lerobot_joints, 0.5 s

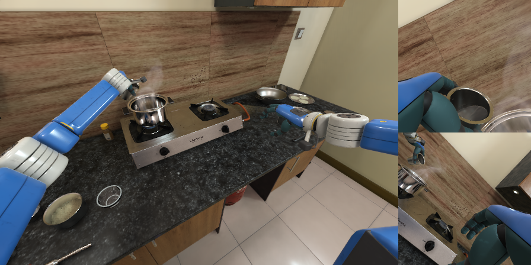R joints -14 108 2 122 16 -11 87, 562 -342 1084, 52 16 -84, 80 24 55, 58, tips 15 10 124, 21 83 125, 4 83 125. L joints 73 34 -42 54 14 -53 74, 886 207 1127, 59 -8 -80, -73 -47 -50, 53, tips 16 -12 124, 21 -79 125, 4 -81 125. Torso joints 617. Base. Head -9 38. Camera 139 -14 1419, 77 -12 -62, -15 -99 0
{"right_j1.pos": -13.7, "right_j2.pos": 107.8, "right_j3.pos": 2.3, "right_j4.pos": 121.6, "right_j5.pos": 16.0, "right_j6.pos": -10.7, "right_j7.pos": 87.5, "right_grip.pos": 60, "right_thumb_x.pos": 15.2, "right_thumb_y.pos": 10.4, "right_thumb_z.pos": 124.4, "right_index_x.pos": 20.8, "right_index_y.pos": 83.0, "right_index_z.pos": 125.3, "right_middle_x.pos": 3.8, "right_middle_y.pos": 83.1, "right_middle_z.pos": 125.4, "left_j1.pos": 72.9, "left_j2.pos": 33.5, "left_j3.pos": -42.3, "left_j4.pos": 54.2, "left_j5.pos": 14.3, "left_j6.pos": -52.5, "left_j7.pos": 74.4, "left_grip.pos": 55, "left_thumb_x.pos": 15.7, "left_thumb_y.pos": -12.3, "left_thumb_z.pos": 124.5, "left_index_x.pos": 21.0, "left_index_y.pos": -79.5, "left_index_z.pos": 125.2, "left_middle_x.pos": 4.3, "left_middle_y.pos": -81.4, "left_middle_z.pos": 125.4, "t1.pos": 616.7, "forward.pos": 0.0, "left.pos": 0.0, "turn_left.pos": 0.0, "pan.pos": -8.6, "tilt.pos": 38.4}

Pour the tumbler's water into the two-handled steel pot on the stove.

{"right_j1.pos": -15.2, "right_j2.pos": 107.8, "right_j3.pos": 3.9, "right_j4.pos": 121.6, "right_j5.pos": 16.3, "right_j6.pos": -10.6, "right_j7.pos": 87.3, "right_grip.pos": 60, "right_thumb_x.pos": 15.1, "right_thumb_y.pos": 9.9, "right_thumb_z.pos": 124.8, "right_index_x.pos": 20.7, "right_index_y.pos": 83.1, "right_index_z.pos": 125.3, "right_middle_x.pos": 4.1, "right_middle_y.pos": 82.9, "right_middle_z.pos": 124.7, "left_j1.pos": 74.1, "left_j2.pos": 32.9, "left_j3.pos": -48.7, "left_j4.pos": 54.5, "left_j5.pos": 7.5, "left_j6.pos": -54.3, "left_j7.pos": 72.7, "left_grip.pos": 40, "left_thumb_x.pos": 16.0, "left_thumb_y.pos": -27.4, "left_thumb_z.pos": 122.2, "left_index_x.pos": 20.9, "left_index_y.pos": -70.5, "left_index_z.pos": 124.4, "left_middle_x.pos": 4.2, "left_middle_y.pos": -75.2, "left_middle_z.pos": 124.5, "t1.pos": 616.1, "forward.pos": 0.0, "left.pos": -0.2, "turn_left.pos": 0.0, "pan.pos": -8.7, "tilt.pos": 38.4}
